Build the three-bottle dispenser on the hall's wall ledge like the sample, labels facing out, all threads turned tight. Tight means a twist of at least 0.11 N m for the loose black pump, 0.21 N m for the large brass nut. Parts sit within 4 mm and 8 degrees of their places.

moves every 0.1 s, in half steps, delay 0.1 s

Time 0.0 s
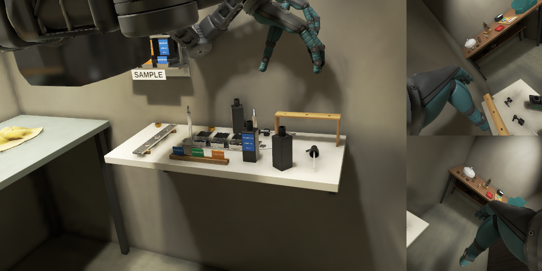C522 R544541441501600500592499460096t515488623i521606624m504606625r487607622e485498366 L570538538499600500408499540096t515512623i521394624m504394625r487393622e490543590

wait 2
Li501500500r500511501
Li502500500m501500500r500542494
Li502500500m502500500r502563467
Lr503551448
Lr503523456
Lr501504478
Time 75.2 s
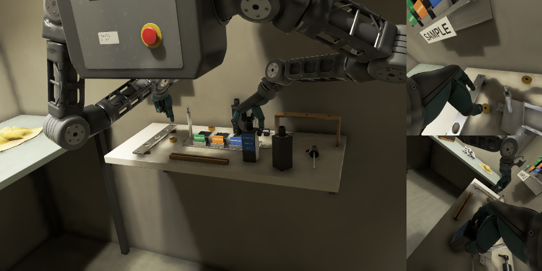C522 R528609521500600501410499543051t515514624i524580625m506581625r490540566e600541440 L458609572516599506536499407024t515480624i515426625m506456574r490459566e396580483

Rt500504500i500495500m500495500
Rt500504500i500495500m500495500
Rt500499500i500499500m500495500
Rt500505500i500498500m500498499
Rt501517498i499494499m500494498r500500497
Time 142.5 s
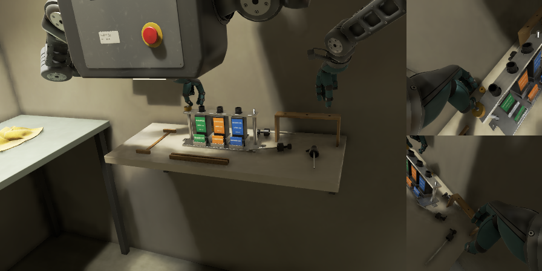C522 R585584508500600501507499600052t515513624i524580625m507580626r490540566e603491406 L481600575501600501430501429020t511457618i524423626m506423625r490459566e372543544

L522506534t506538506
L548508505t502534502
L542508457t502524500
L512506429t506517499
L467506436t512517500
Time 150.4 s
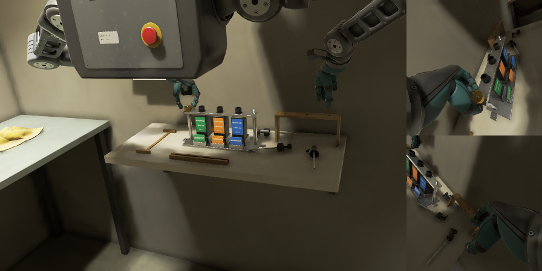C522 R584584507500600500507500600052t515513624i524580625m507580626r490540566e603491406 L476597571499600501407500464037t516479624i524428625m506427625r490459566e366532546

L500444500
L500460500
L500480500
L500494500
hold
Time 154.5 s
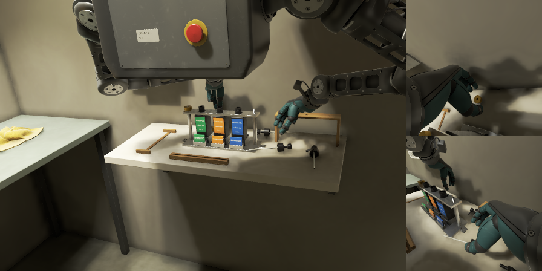C522 R556611531445583501501500600052t515513624i524580625m507580626r490540566e619546427 L506609584500600500511500401042t515482624i524425625m506424625r490459566e420558535

L465524515500462500500e507506495
L463526516500462500500
L465526515500464500500
L469524514500466500500
L478526510501476502500
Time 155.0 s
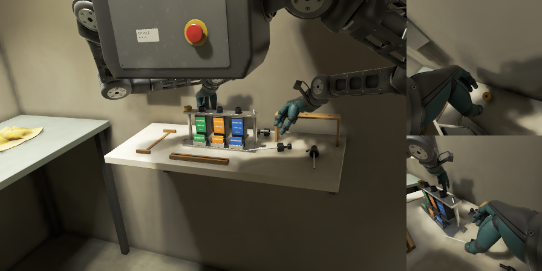C522 R556611531445584501501500600052t515513624i524580625m507580626r490540566e619546427 L496617588500600500548500412042t515482624i524425625m506424625r490459566e422560533

L487528506501486502500
L495520502
hold
L500500500
hold
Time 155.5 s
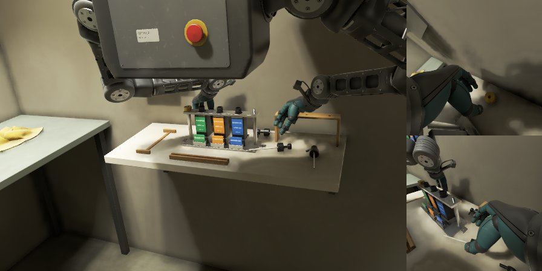C522 R556611531445584501501500600052t515513624i524580625m507580626r490540566e619546427 L492622590500600500559500419042t515482624i524425625m506424625r490459566e425562532

hold
L512512508
L524524516
L525532517
L518536512
L510536507
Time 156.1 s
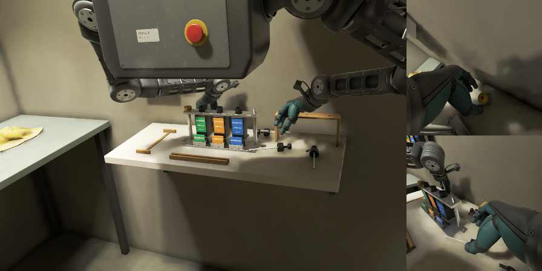C522 R556611531445584501501500600052t515513624i524580625m507580626r490540566e619546427 L496625592500600500559500419042t515482624i524425625m506424625r490459566e430563532

L503530503
L500518500
hold
hold
Lt500495500i500505500m500504500
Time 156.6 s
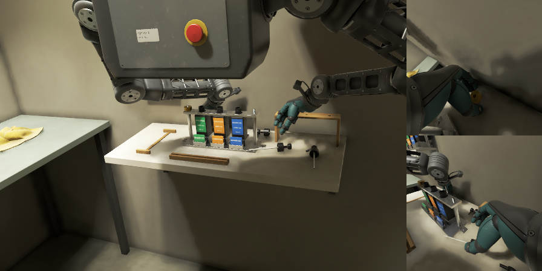C522 R556611531445584501501500600052t515513624i524580625m507580626r490540566e619546427 L497632593500600500559500419042t515482624i524425625m506424625r490459566e433564531

hold
Lt500495500i500505500m500504500
Lt500495500i500505500m500504500
L498502501i500505500m500504500
Lt500495500i500505500m500504500
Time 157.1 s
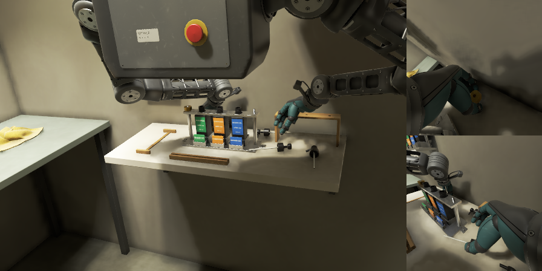C522 R556611531445584501501500600052t515513624i524580625m507580626r490540566e619546427 L498632593500600500559500419033t515478624i524431625m506429625r490459566e433564531

Lt500495500i499505500m500504500
Lt500494500i499505500m500504500
Lt500494500i500501500m500504501
Lt500499500m500504501
Lt501494498i500503499m500501499
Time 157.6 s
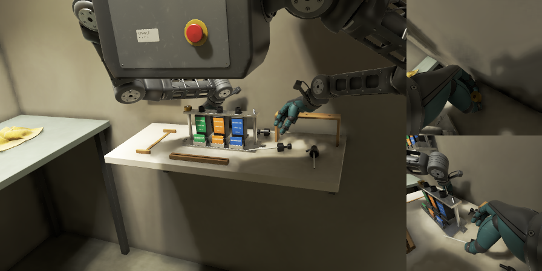C522 R556611531445584501501500600052t515513624i524580625m507580626r490540566e619546427 L498632593500600500559500419024t514475625i524436626m506435626r490459566e433564531

Lt501486496i499507498m500504497r500500498
Lt502478494i498510497m500507496r500500497
Lt502477494i498511497m500509497
Lt502479494m500509497r500500497
Lr500500497
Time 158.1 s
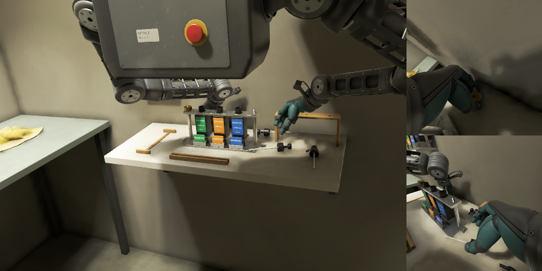C522 R556611531445584501501500600052t515513624i524580625m507580626r490540566e619546427 L498632593500600500559500419021t515473624i524437625m506436625r490459563e433564531

Lm500509496
Lr500500497
hold
L500490500
L499470498r500499498e490490511
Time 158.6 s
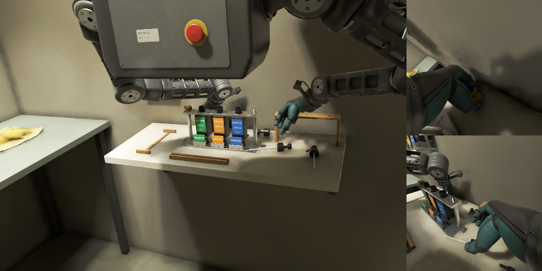C522 R556611531445584501501500600052t515513624i524580625m507580626r490540566e619546427 L498632593500600500559500419021t514473624i524438626m506436625r490459559e433564531

L505444496500502500500t502483495i498509497m499508497
L510422489500506500500t502486496i499508497m499507497r500499498
L526416469500514500500t503484495i499509497m500508497r500499499
L540424447500522500500t503481495i499510497r500499499
L553436433498526501500t503479494i498510497m500509496e502494505
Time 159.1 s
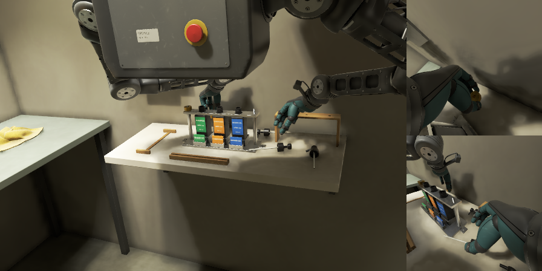C522 R556611531445583501501500600052t515513624i524580625m507580626r490540566e619546427 L501615588500600500553500415021t514473624i524438625m506436625r490458556e429561534

L559446426498530501500e511496506
L561448425500532500500e517498504
L562450422500532500500e523500503
L562450422498530501500e530500504
L560452423498530501500e535500504
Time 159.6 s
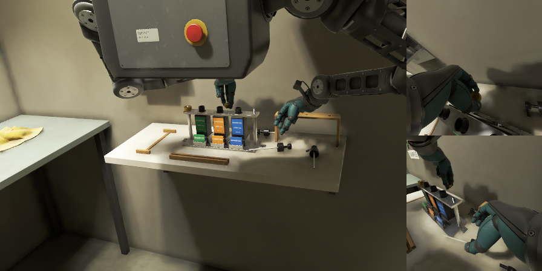C522 R556611531445583501501500600052t515513624i524580625m507580626r490540566e619546427 L517600568500600500527500404021t515473624i524438625m506436625r490457556e432561535

L560450423497532499500e538498503
L562450422497532499500e545496502
L556464429500528500500e544496500
L550488439500526500500
L533514457500518500500
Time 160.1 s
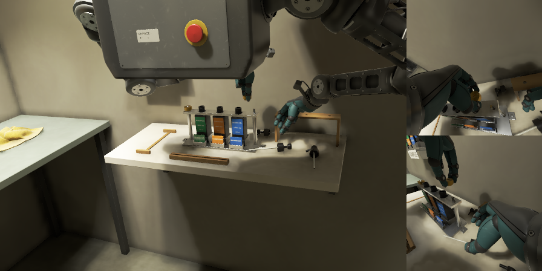C522 R556611531445584501501500600052t515513624i524580625m507580626r490540566e619546427 L533589548500600500499500400021t515473624i524438625m506436625r490457556e443560535

L517532479
L505532496t503483495i498509497m500508497
L500516500t503486497i498508498m500506498r500499500
hold
hold
